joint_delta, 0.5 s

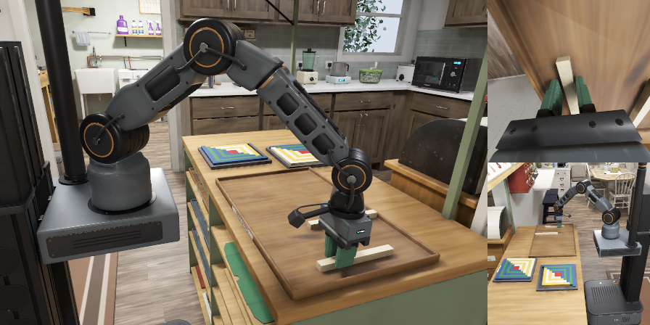R joints 38 45 88 1 46 -38, 482 -321 33, 0 0 -100, 1 100 0, 26. Torso joints 512. Base. Camera 103 -757 435, 33 88 -35, 94 -35 2

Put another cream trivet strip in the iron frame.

R500500499500500500474 B500500500
